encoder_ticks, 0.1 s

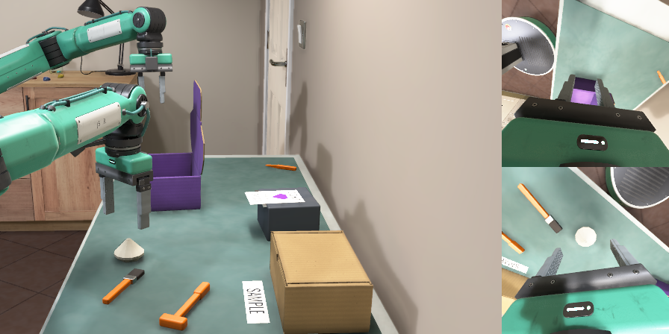R joints 116 67 -106 124 103 -91 25, 454 -315 103, -1 0 -100, -51 86 0, 95. L joints 109 48 -88 95 109 -99 -46, 591 254 211, 0 -14 -99, 100 -9 1, 40. Torso joints 468. Base. Camera 359 -1394 518, 29 91 -29, 96 -29 2
3372,2809,841,3462,3221,1007,2334,95,3285,2599,1049,3123,3294,923,1529,40,468,0,0,2048

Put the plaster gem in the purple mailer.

3372,2809,841,3462,3221,1007,2334,95,3287,2596,1050,3117,3293,910,1503,40,468,0,0,2048
